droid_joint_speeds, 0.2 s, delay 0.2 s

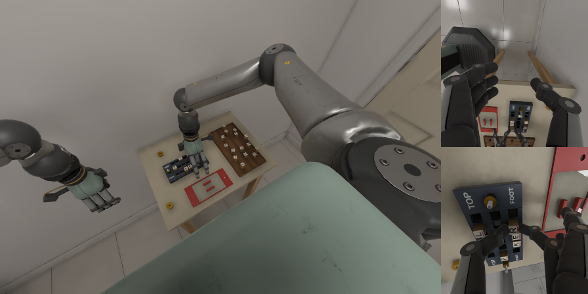R joints 86 29 -111 93 -65 7 -27, 486 -125 850, -16 12 -98, -99 -1 16, 10, tips 0 -16 144, 23 78 145, 0 12 146, -23 77 145. L joints 103 40 -115 114 -71 2 -18, 471 200 949, 0 0 -100, 100 0 0, 52, tips 0 35 145, 23 -34 147, 0 -34 147, -23 -34 147. Torso joints 786. Base. Head -31 56. Camera 117 -37 1501, 48 -29 -83, -52 -85 0

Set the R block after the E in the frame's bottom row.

[0.03, -0.14, -0.12, 0.08, -0.02, -0.23, 0.23, 1.00, 0.000, 0.000, 0.000, 0.000, 0.000, 0.000, 0.000, 0.000, 0.000, 0.000, 0.000, 0.000, -0.03, -0.01, -0.01, -0.01, 0.02, -0.02, -0.01, 0.59, 0.000, 0.000, 0.000, 0.000, 0.000, 0.000, 0.000, 0.000, 0.000, 0.000, 0.000, 0.000, 0.013, 0.000, 0.000, 0.00, 0.00, 0.00]
